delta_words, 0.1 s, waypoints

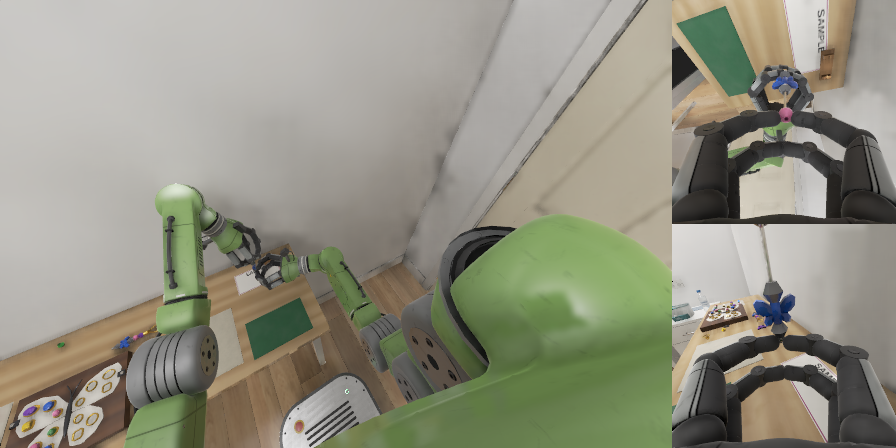R -267 690 364, -98 16 -11, -9 11 99, 3, tips 18 -12 131, 18 7 131, -18 6 130, -18 -6 130. L -243 574 368, 35 93 9, -23 0 97, 9, tips 19 14 131, 18 -11 131, -18 -6 130, -18 6 130. Base. Camera 802, 0 76 65, 100 0 0

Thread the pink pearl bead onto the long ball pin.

R right 0 tipleft 1 close 3t500509494i499485489m500490495r500512493 L right 2 down 7 tipnear 1 tipleft 9 close 9t500492496i499515490m500511494r500489494 B500500500
